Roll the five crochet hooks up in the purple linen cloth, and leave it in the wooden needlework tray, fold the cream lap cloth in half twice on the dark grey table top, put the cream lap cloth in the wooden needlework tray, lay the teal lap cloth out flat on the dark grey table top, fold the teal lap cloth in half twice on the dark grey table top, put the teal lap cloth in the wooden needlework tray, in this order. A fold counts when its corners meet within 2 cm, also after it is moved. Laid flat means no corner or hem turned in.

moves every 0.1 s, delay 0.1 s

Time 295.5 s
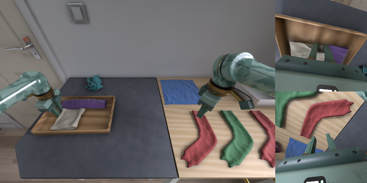C542 R568595317500600500422500438035e622550270 L397623343500600500502500600023e381566272 E500542

hold
L500500500500500500497
hold
hold
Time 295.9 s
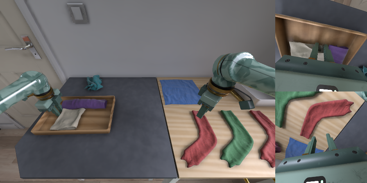C542 R568595317500600500422500438035e622550270 L397623344500600500502500600019e381566272 E500542

L500499500
L500499500500500500495
hold
hold
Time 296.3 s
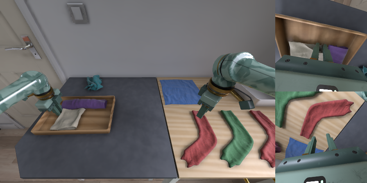C542 R568595317500600500422500438035e622550270 L397623344500600500502500600014e381566273 E500542

L500499500
L500499500500500500496
L500500500
L500500500
hold
L500499500500500500495
